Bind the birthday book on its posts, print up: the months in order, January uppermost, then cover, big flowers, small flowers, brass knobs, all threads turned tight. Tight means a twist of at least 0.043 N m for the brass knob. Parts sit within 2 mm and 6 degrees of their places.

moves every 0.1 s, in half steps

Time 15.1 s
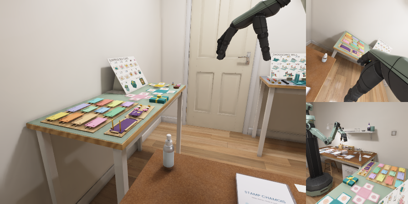C517 R572507399500600500418500558115t519487648i527625649m505626650r484626645e652517381

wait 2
Ri501500500m501500500r500488501
Ri502500500m502500500r500451492
Ri503500500m502500500r502430465
Rm502500500r503440438
Rr504472445
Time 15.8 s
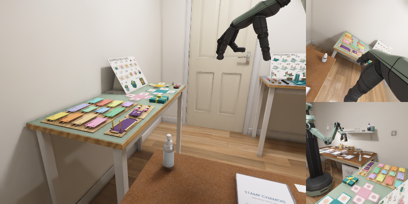C517 R572507399500600500418500558115t519487647i530625649m507626650r485554611e652517381

Rr501494469
hold
hold
R500494500
R500482500e500482500
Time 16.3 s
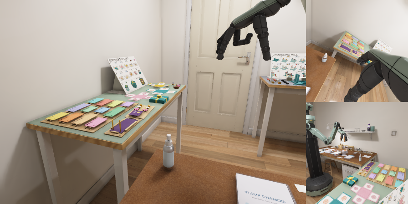C517 R572506399500600500418500558115t519487647i530625649m508626650r486548580e651517381

R500466500e502466499
R500454500e500456500
R502448499e496452501
R500452500e496454501
R500458500e500460500
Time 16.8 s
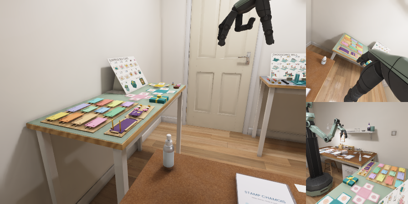C517 R572494399500600500418500558115t519487647i530625649m508626650r486548580e651505381

R501464502e503462501
R501464502e503462501
R500472500e507468500
R500486500
R500498500
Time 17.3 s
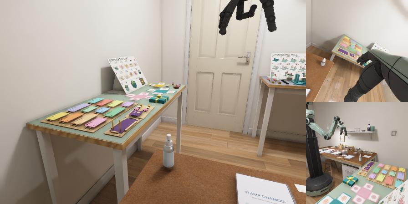C517 R572486399500600500418500558115t519487647i530625649m508626650r486548580e652497381

hold
hold
hold
R510508486500496500500t500501501i500496501m500499500
R518522473500490500500t500505501i500493501m500495500
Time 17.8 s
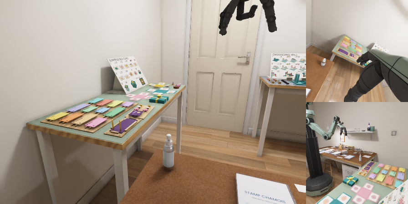C517 R573487398500600500418500557115t519487648i530624649m508626650r486548580e652498380

R528540456500482500500t500508501i500490500m500492500
R537550444500476500500t500510501i500490500m500490500
R539554437500470500500t500510501i500490500m500489500
R539554437500466500500t500507500i500490500m500489500
R540554439499466498500t500505499i500489500m500489500
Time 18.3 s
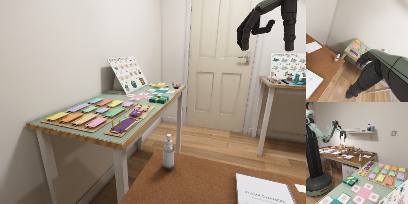C517 R582500383499600501406499535089t520501651i530607650m508611650r486548580e665511375

R540554441499466498500t500503498i500489500m500489500
R539554440499466498500t500506499i500495500m500489500
R539554437497466499500t500509500i500495500m500495500
R540554439498470501500t500510500m500495500
R538552442500474500500t500501500i501500500m500499500
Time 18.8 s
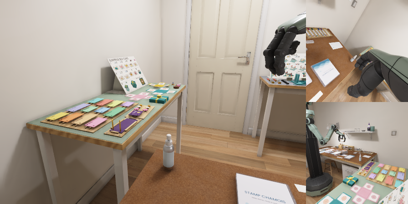C517 R594515365499600501400499504067t520511649i530596650m508598650r486548580e682522372

R530540455499482498500t500506500i500496500m500495499r500500498
R519526470499488498500t500501500i500499500m500499500r500500499
R507512486t500505500
R502504496t500506500i500498500m500498500
Rt501515499i500493499m500493499r500501497
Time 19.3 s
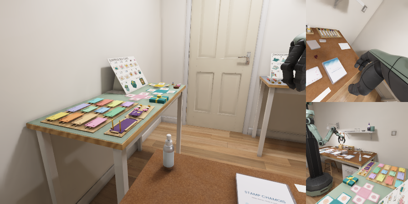C517 R598522358500600501400500494059t520516649i530595650m508595650r486548579e688526370

Rt500501500i500501500m501500500r500500501
R502500499i500503500m500503500
R506504484
R512508465
R521512442
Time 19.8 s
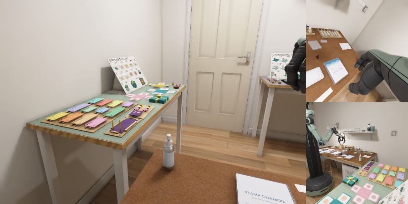C517 R600523354500600500400500494058t520518649i530595650m508595649r486548580e690526369

R527518423
R530520416
R529518422
R522514439
R515510461
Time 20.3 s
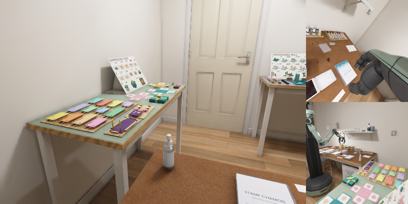C517 R607527335500600501400500494058t520517649i530595650m508595649r486548580e697528362

R506504481
hold
hold
hold
R500500500
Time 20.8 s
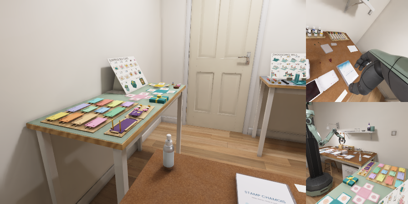C517 R608528332500600500400500494058t520517649i530595650m508595649r486548580e697528361

B501500498
hold
B501500499
B504500500
B508500500
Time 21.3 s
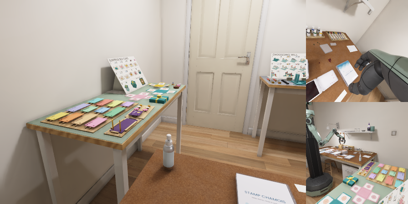C517 R607528333500600500400500494058t520517649i530595650m508595649r486548580e697528362

B513500500
B518500500
B522500500
B526500500
B531500500
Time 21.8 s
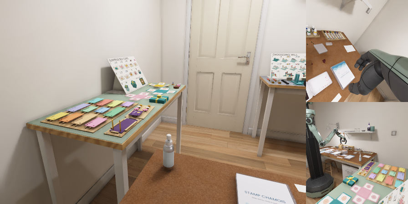C517 R598528340500600500400500494058t520517649i530595650m508595649r486548580e688528368

B535500500
B538500500
B542500500
B546500500
B549500500
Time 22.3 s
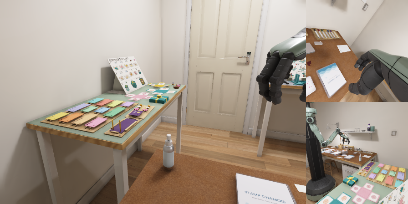C517 R579528353500600500400500494058t520517649i530595650m508595649r486548580e670528381

B551500500
B554500500
B557500499
B559500499
B562500500
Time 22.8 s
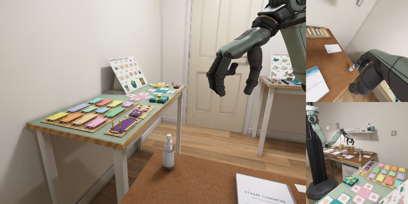C517 R553528372500600500400500494058t520517649i530595650m508595649r486548580e645528399

B563500500
B564500500
B565500500
B565500500
B565500500
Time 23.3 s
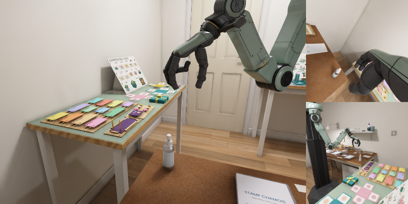C517 R523528393500600500400500494058t520517649i530595650m508595649r486548580e616528420

B566500500
B565500500
B564500500
B564500500
B562500500
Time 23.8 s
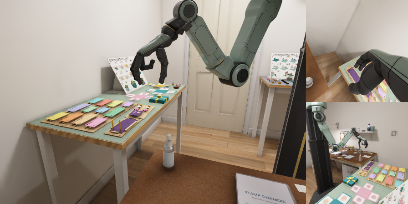C517 R497528412500600500400500494058t520517649i530595650m508595649r486548580e586528441

B560500500
B559500499
B557500499
B553500500
B551500500
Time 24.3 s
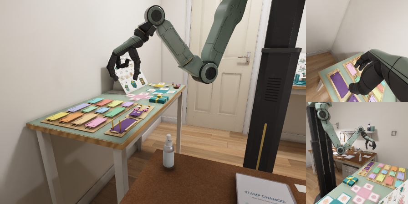C517 R468528433500600500400500494058t520517649i530595650m508595649r486548580e560528460

B548500500
B545500500
B541500500
B537500500
B533500500
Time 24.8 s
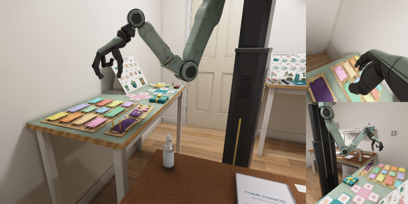C517 R449528446500600500400500494058t520517649i530595650m508595649r486548580e540528474

B530500500
B526500500
B521500500
B516500500
B512500500
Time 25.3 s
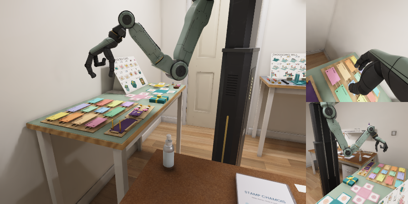C517 R440528453500600500400500494058t520517649i530595650m508595649r486548580e530528482

B507500500
hold
B501500494
B503500483
B505500470
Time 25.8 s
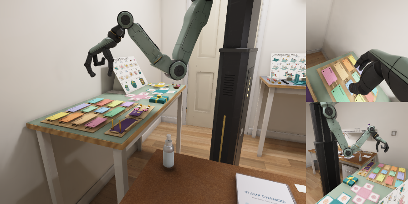C517 R438528459500600501400500498058t520517649i530595650m508595649r486548580e528528484

R499500506 B507500460
R499500506 B509499452
R499500503 B510499446
B510499442
B510499441
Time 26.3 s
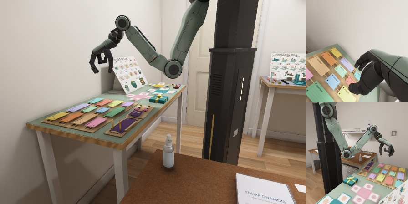C517 R432528488500600500401500515058t520517649i530595650m508595649r486548580e525528497

B510499442
B510499447
B509499453
B507500462
B505500472
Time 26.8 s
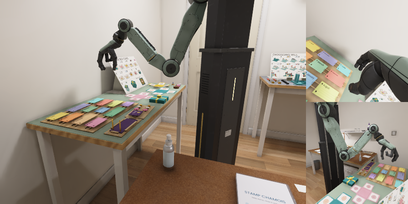C517 R431528520500600500406500534058t520517649i530595650m508595649r486548580e525528511

B503500483
R499500496
hold
hold
hold
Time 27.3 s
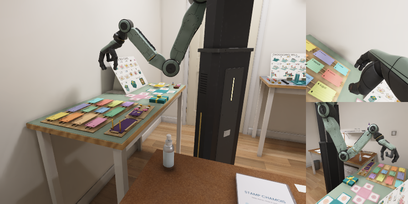C517 R432528524500600500407500537058t520517649i530595650m508595649r486548580e525528512

hold
R504506481
R507516457
R509526428
R513536406
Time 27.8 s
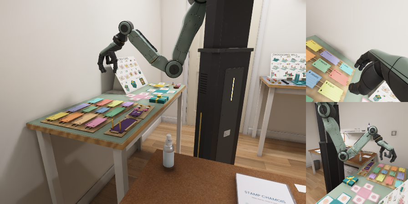C517 R433532512500600500407500537058t520517649i530595650m508595649r486548580e528530509

R519548393
R523556388
R525562391
R528570396497500499500
R531578404
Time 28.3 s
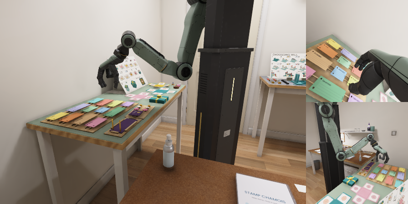C517 R440550482501600500407500537059t520517649i530595650m508595649r486548580e540532502

R531580414
R524582433
R517578454
R509564474
R503546491
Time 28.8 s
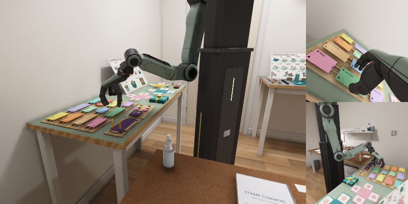C517 R445570468501600500407501537059t520517649i530595650m508595649r486548580e547534502

R502526499
hold
hold
hold
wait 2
R501510502
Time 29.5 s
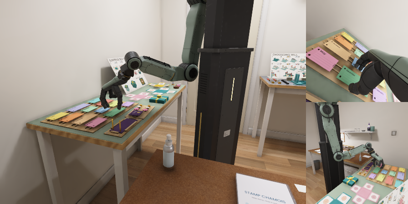C517 R445572468501600500407501537059t520517649i530595650m508595649r486548580e548534503

R502522503
R502528503
R501526502
R500522500
R500518500
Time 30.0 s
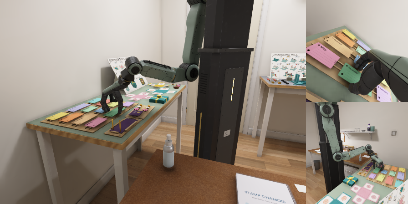C517 R446579469501600500407501537059t520517649i530595650m508595649r486548580e549534503

R500510500
hold
hold
Rt500504500i500497500m500497500
Rt500506500i500495500m500496500
